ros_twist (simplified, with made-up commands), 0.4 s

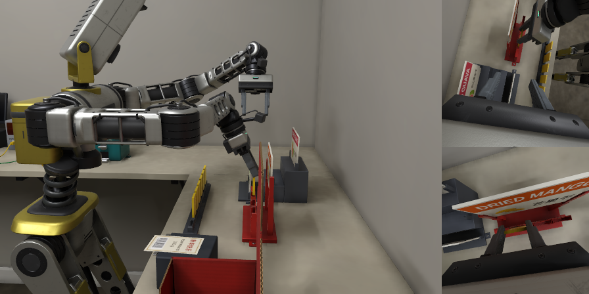R 515 34 1002, 45 0 -89, 0 -100 0, 43. L 518 218 1144, 0 -46 -89, -100 1 0, 60. Base. Camera 487 -1107 1331, -6 97 -22, 100 6 0

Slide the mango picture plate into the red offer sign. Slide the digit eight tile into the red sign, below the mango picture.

right_twist: {linear: {x: 0.000, y: 0.000, z: -0.076}, angular: {x: 0.00, y: -0.01, z: 0.00}}
right_gripper: {position: 0.033}
left_twist: {linear: {x: 0.000, y: 0.000, z: 0.000}, angular: {x: 0.00, y: 0.00, z: 0.00}}
left_gripper: {position: 0.060}
cmd_vel: {linear: {x: 0.000, y: 0.000}, angular: {z: 0.000}}
